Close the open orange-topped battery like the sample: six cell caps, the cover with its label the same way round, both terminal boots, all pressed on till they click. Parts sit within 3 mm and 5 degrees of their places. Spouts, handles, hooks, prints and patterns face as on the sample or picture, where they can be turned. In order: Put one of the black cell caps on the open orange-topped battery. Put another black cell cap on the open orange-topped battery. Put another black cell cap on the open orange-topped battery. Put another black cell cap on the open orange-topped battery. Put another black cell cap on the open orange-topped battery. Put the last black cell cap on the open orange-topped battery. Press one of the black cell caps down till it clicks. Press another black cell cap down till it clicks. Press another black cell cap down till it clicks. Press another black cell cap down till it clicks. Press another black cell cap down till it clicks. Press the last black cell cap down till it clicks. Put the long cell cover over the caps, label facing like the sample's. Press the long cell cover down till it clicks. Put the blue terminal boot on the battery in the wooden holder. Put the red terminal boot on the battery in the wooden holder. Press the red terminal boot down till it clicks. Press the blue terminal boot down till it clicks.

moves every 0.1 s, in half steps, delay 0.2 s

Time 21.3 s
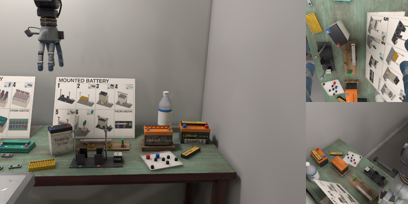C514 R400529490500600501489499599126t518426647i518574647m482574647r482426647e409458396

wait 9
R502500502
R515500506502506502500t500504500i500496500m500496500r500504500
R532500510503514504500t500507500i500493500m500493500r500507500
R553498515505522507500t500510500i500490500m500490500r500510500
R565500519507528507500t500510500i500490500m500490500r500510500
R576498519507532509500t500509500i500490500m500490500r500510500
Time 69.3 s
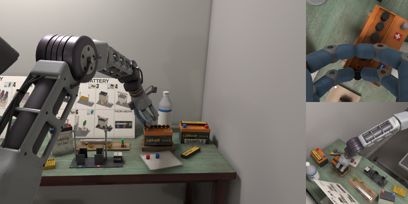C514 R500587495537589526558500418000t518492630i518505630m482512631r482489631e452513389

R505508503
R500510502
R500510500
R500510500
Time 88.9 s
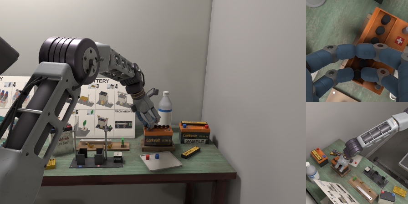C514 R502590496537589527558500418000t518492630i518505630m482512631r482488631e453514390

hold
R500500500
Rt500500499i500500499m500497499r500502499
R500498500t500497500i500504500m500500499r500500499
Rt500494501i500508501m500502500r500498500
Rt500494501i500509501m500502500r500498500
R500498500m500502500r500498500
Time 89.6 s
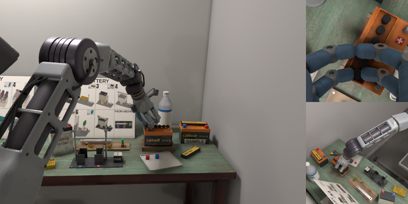C514 R502590496537589527558500418000t518491630i518506630m482512631r482488630e453514390

R500494500i500503500m500503500
R500488500m500502500
R500482500
R500482500m500499500
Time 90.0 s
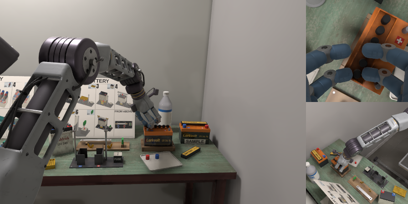C514 R502589496537589527558500418013t518485631i518514631m482514630r482486630e453514390

R500488500m500499500
hold
hold
hold
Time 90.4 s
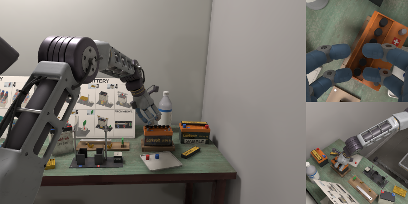C514 R502586496537589527558500418013t518485631i518514631m482515630r482485630e453514389

R502500502t500504500i500496500m500497500r500503500
R503502504t500505500i500495500m500495500r500505500
R502504502t500505500i500495500
R500506500t500504500i500495500m500495500r500505500
R500512500t500504500i500495500m500495500r500505500
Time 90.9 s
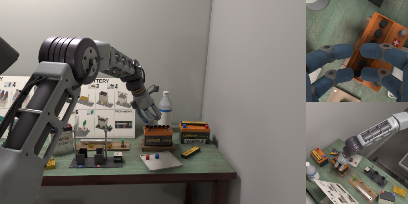C514 R502586496537589527558500418006t518489631i518511631m482511631r482488630e453514390

R500520500t500504500i500495500m500495500r500505500
R500534500t500504500m500496500r500505500
R500548500t500501498i500496498m500498499r500502499
R500550500t500502498i500496497m500497500r500503500
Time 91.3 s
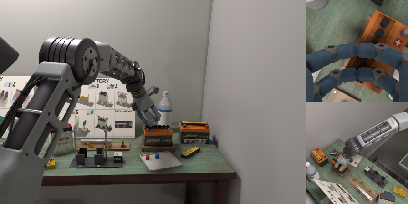C514 R502588496537589527558501418000t518493631i518507631m482506630r482493630e453514390

hold
Ri500496498
Rt500502499
R500538498
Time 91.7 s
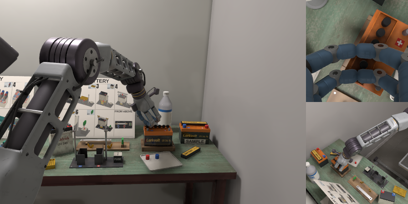C514 R503589496537589527558501419000t518493630i518506630m482507626r482493627e454515390

R500510498
R502484500
R516480502
R531486504t500501499i500497498m500497499r500503499
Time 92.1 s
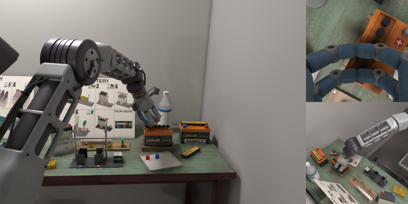C514 R502589496536590526558500418000t518493631i518506631m482506629r482494629e454515390

R527510502
R510522503
R500536502
R500546500
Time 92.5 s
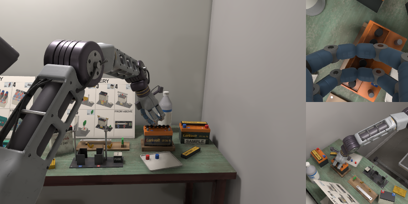C514 R507588496537589526558500418000t518493631i518505630m482506630r482494630e456516391

R500546498r500502500
R500544498
hold
Rm500498503
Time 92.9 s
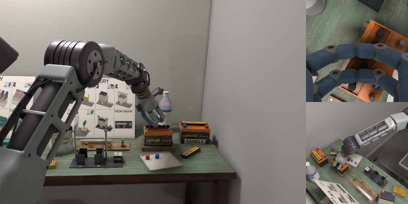C514 R507589497537589528558501419000t518493630i518505630m482506626r482493627e456516391

R498536498
R498510498
R502484500t500501499
R516478502i500498499m500498502
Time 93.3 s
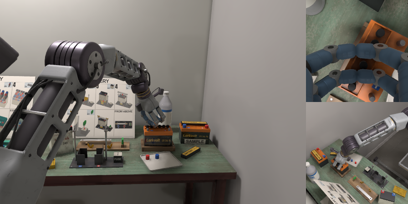C514 R507589497536589527558501419000t518493630i518505630m482506626r482493627e456516391

R531484504
R525508502i500498498
R510524501
R500538500
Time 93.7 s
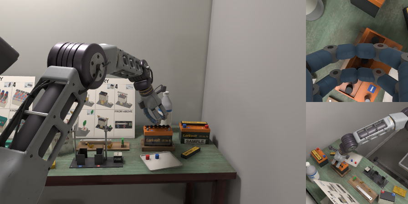C514 R511586497537589526558500418000t518492630i518505630m482506630r482493630e457517391

R500544500i500498499
R500546500
hold
hold
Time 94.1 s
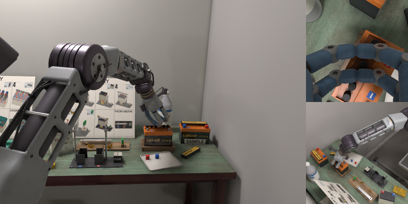C514 R512589497537589528558501418000t518493630i518506630m482506627r482493627e458518392

hold
R498510498
R502484498
R516480502
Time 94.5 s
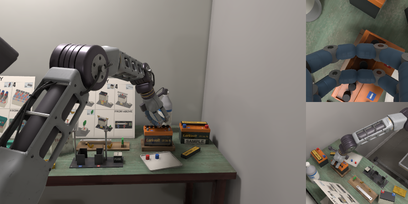C514 R512589497536589527558501419000t518493630i518506630m482506626r482493627e458518392

R531486504
R525508502
R510520501
R500536500
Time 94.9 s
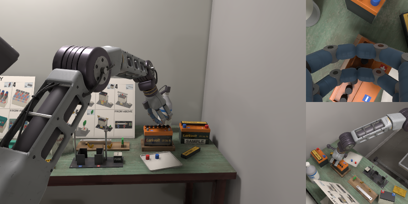C514 R515587497537589526558500418000t518493630i518506630m482506630r482493630e459519393

R500544500
R500546500r500502500
hold
Rr500502502
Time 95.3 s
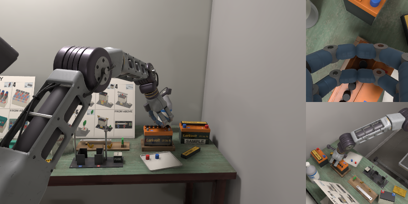C514 R516589498537589528558501418000t518493630i518506630m482506627r482493627e460519393

hold
R498536498m500498503
R498510500
R500484500
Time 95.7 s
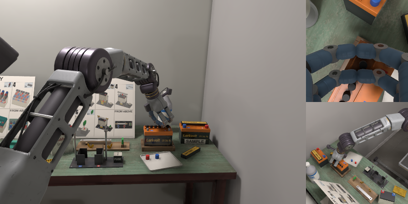C514 R516589498537589527558501419000t518493630i518506630m482506626r482493626e461520393

R516480502i500497499
R531486504t500502499
R527508504m500498499
R508522503
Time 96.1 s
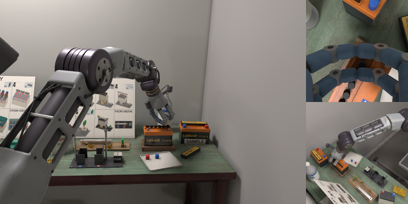C514 R518586498537589526558500418000t518493630i518506630m482506630r482493630e461520393

R500534500
R500544498
R500546498
R500544500
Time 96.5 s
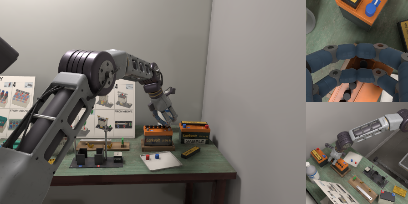C514 R520589498538589527558501418000t518493630i518505630m482506628r482493628e462521394

Rt500501499
R498542498
R498536498
R498510498
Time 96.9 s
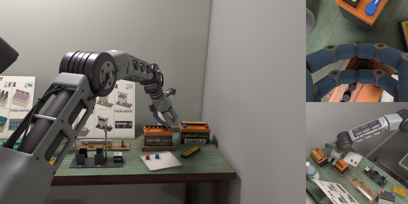C514 R520589498537589527558501419000t518493630i518505630m482506626r482493626e463522394

R502484498
R516478502
R531484504
R525510502
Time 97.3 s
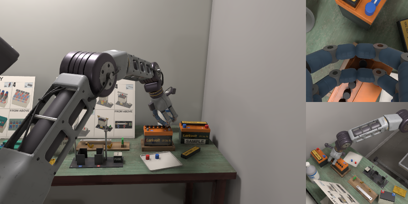C514 R521587498537589526558500418000t518492630i518505630m482506629r482493629e463522394

R510524501
R500536502i500498498
R500546500
R500546500
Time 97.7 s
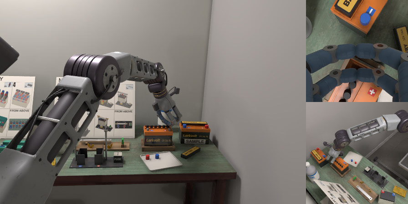C514 R525588498537589527558500418000t518492630i518505630m482506629r482494629e465524395

R500544500i500498499
hold
hold
R500518500t500499500i500500499m500501504r500500504
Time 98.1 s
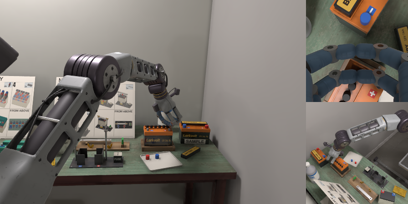C514 R525589498537589527558501419000t518492630i518505630m482506626r482493626e465524395

R502496498498500498500t500492501i500509501m500509505r500492505
R513478490500496498500t500484502i500518501m500518505r500483504
R531462477500492498500t500483501i500519501m500520503r500481503
R557464459500492500500i500514500m500514501
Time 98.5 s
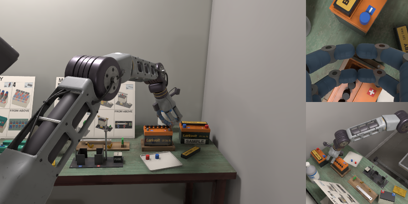C514 R525588498536590526558500419005t518488631i518509630m482510629r482490629e465525395

R575482445500492502500
R582512439500490502500m500502500
R576534442500486502500t500501500i500501500r500500499
R558568457498482502500i500499500m500499500
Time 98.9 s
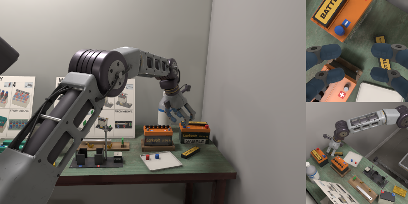C514 R537583489534590528563500422036t518473631i518526631m482526631r482474631e470521390

R536584472498480500500i500499500
R514586488498482500500t500500499
R505568495498488500500
R500538500
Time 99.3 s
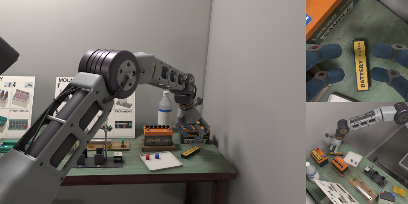C514 R547597481530590531572500431035t518475631i518526631m482526631r482475630e477520385

R498514502500498500500
hold
R500500500
R500502500
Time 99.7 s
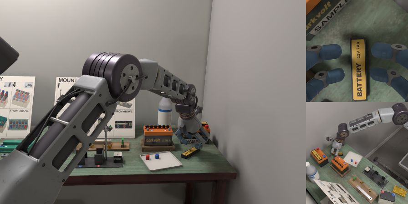C514 R547604481528590532575500434035t518474630i518525631m482526631r482475630e479522386

R502518500500498500500
R502534498
R502540498
R500532500
R500520500
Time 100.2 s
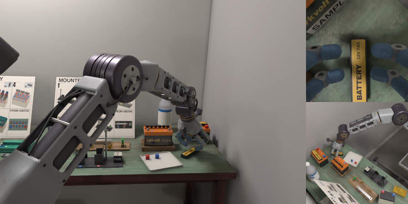C514 R548607481528590532575500434035t518474630i518525631m482526631r482475630e479523386

hold
hold
hold
R500502500t500501500i500498500m500498499r500501500
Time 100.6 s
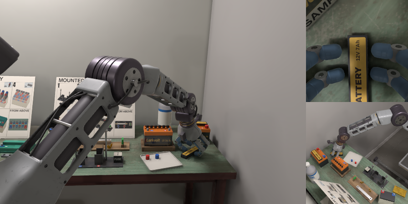C514 R548612481528590532576500434035t518474630i518525631m482526631r482475630e480524387

Rt500505500i500495500m500495499r500504500
Rm500495500
Ri500495500m500495500r500504500
Rt500502500i500495500m500495500r500504500
R500496500t500502500i500495500m500495500r500504500
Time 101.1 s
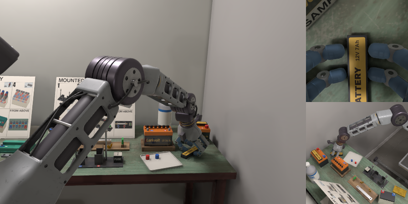C514 R548612481528590532576500434027t518479630i518521631m482521630r482478630e480524387

R498474500500506500500t500503500i500497500m500501500r500499500
R494448503500514500500t500503500m500501500r500499500
R489422506500526500500t500499500i500499500m500498499r500502500
R483410507500534500500t500500499i500496498m500493498r500506498
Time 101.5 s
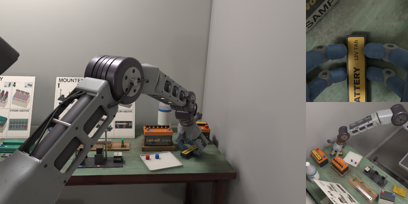C514 R547609481529590531574500432019t518481630i518517631m482520631r482479631e479523387

R475406510500538500500t500501498i500494497m500491496r500508497
R468412513500538500500m500492497
R452428519498538500500t500502499m500493497
R437444525498538500500
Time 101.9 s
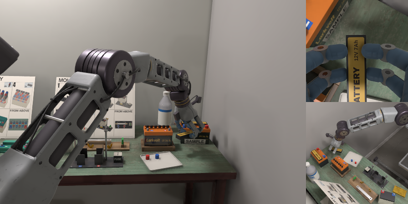C514 R543591482535590524556500417014t518482629i518512629m482518630r482480630e474520386

R418466536500536500500
R407484542500532498500
R403502542500530498500
R412518537500530500500
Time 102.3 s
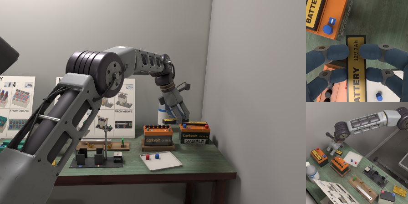C514 R530581488540591514533501406011t518483629i518511628m482518630r482480630e467522392

R441526525500526500500
R469528513498520500500
R490518503500512500500
hold
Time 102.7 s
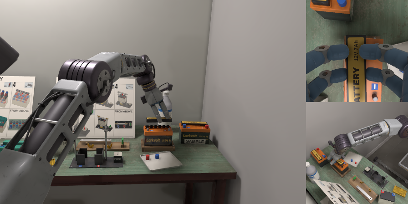C514 R515584494543590506514500401011t518483629i518511628m482518630r482480630e459528400

hold
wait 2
R502506498
R501512496
R502516498
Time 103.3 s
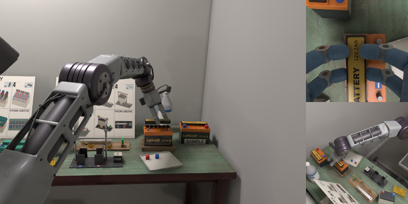C514 R514586495543590505511500401011t518483629i518511628m482518630r482480630e459529401

R502514500500498500500
R502512500
R500508498
R500506500
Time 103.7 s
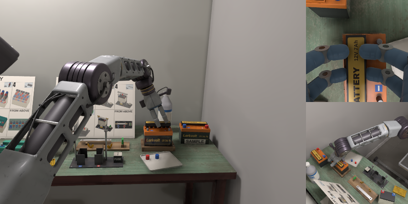C514 R514588494543590505511500401011t518483629i518511628m482518630r482480630e459529401

R500506500
hold
hold
R500500500
